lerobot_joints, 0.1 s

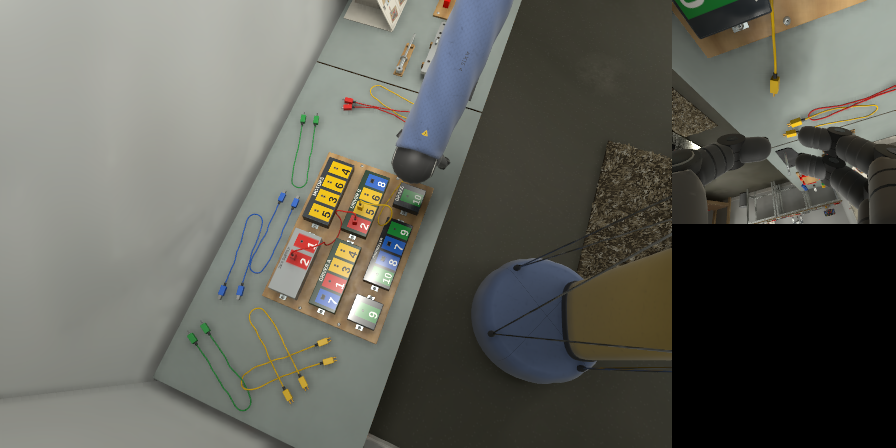R joints 96 19 -134 98 -84 0 -157, 670 -314 987, -15 -58 -80, 82 -52 23, 25, tips 0 -24 159, 15 23 160, -15 23 160. Torso joints 935. Base. Camera 790 286 2005, 9 -31 -95, -99 -14 -5
{"j1.pos": 95.5, "j2.pos": 19.5, "j3.pos": -134.4, "j4.pos": 98.1, "j5.pos": -84.4, "j6.pos": 0.0, "j7.pos": -157.1, "grip.pos": 16, "thumb_x.pos": 0.0, "thumb_y.pos": -24.3, "thumb_z.pos": 158.7, "index_x.pos": 15.2, "index_y.pos": 22.9, "index_z.pos": 159.8, "middle_x.pos": -15.2, "middle_y.pos": 22.5, "middle_z.pos": 160.3, "t1.pos": 934.8, "forward.pos": 0.0, "left.pos": 0.0, "turn_left.pos": 0.0}

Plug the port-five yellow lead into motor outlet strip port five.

{"j1.pos": 95.3, "j2.pos": 18.3, "j3.pos": -136.7, "j4.pos": 97.2, "j5.pos": -81.9, "j6.pos": 0.4, "j7.pos": -157.0, "grip.pos": 16, "thumb_x.pos": 0.0, "thumb_y.pos": -24.4, "thumb_z.pos": 158.9, "index_x.pos": 15.2, "index_y.pos": 22.8, "index_z.pos": 160.2, "middle_x.pos": -15.2, "middle_y.pos": 22.6, "middle_z.pos": 160.2, "t1.pos": 935.4, "forward.pos": 0.0, "left.pos": -0.1, "turn_left.pos": 0.0}
